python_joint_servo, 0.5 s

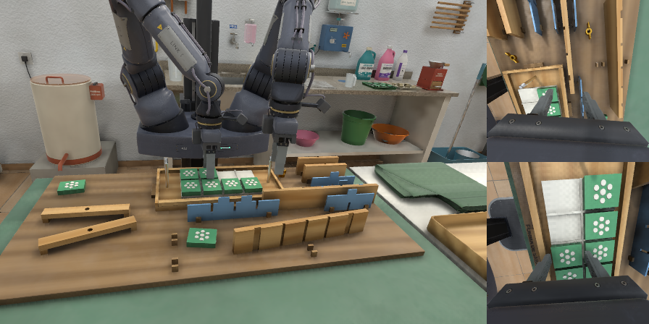R joints -21 41 14 117 -49 41 -16, 366 -18 61, 9 -1 -100, 100 1 9, 66. L joints -22 37 -12 90 -15 58 100, 499 130 141, 0 0 -100, 98 -19 0, 58. Torso joints 538. Base. Camera 1114 -108 452, -87 22 -43, 21 98 7
right.servo_j([-0.374, 0.720, 0.252, 2.045, -0.854, 0.711, -0.275])
right.gripper.move(0.066)
left.servo_j([-0.382, 0.643, -0.205, 1.579, -0.258, 1.019, 1.738])
left.gripper.move(0.058)
torso.move(0.538)
base.move(0.000, 0.000, 0.000)

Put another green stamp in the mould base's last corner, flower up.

right.servo_j([-0.323, 0.589, 0.298, 2.054, -0.745, 0.801, -0.330])
left.servo_j([-0.422, 0.755, -0.192, 1.459, -0.238, 1.045, 1.787])
